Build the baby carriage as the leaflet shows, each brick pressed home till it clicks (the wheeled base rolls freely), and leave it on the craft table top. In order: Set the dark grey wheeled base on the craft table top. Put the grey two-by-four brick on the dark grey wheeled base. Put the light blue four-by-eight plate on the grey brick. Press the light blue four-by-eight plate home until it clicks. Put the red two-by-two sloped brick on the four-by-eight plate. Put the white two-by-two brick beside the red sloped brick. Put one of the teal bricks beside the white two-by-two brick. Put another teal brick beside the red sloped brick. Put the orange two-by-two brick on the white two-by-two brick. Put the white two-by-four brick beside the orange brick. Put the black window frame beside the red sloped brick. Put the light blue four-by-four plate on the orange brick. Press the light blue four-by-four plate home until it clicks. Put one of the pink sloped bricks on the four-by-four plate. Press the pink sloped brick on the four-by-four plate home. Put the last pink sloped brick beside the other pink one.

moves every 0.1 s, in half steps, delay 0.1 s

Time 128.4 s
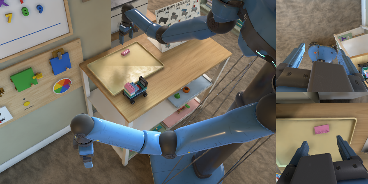C553 R501758556500600500566500575080e552692494 L468726342500600500485500599094e544692339

R500540500e498536500 L502540500e502538500
R500548500e498538500 L500550500e502544500
R500548500e498538500 L500550500e502542500
R500540500e500538500 L500540500e500540500
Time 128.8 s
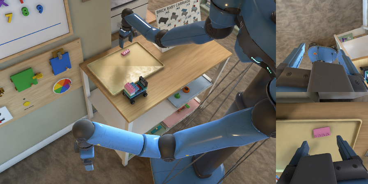C553 R501768556500600500566500575080e552699494 L468736342500600500485500599094e545699339

R500536500e500540500 L500536500e500538500
R500536500e500540500 L500536500e500540500
R500532500e500542500 L502532500e498540500
R500520500e500536498 L500520500e496532500
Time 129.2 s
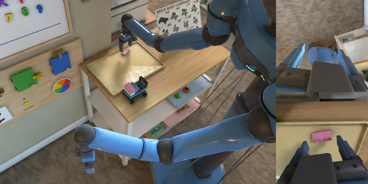C553 R501776556500600500566500575080e552708494 L468745342500600500485500599094e545708339

hold
hold
hold
hold
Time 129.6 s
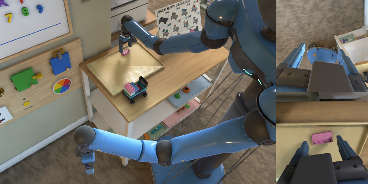C553 R501778556500600500566500575080e552712494 L468746342500600500485500599094e544712339

hold
R500514500
R500528500
R500530500500502500500
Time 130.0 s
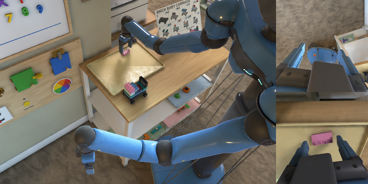C553 R501779556500600500566500575080e552712494 L468746342500600500485500599094e544712339

R500526500
R502520500
R500514500
R500508500
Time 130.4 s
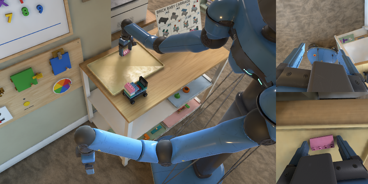C553 R501785556500600500566500575080e551711495 L468746342500600500485500599094e544712339

hold
hold
R502500498500500500460
R502500498500500500460
R500500500500500500460
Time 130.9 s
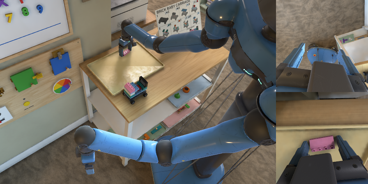C553 R501786556500600500566500575080e551711495 L468746342500600500485500599094e544712339

hold
R500498500500500500460
R500498500500500500460
R500498500500500500490
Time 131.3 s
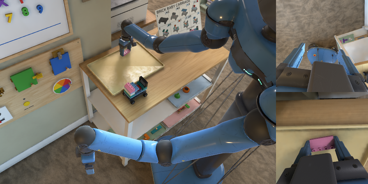C553 R501786556500600500566500575063e551711495 L468746342500600500485500599094e544712339

R500494500500500500490
R500490500500500500490
R500492500
hold
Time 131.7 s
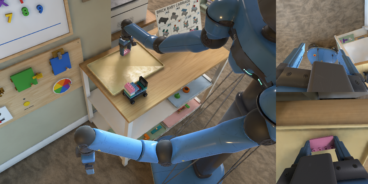C553 R501785556500600500566500575063e551711495 L468746342500600500485500599094e544712339

hold
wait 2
R502494500 L502496500
R502484500e500484500 L502484500e500484500
R500468500e498464500 L500468500e500466500
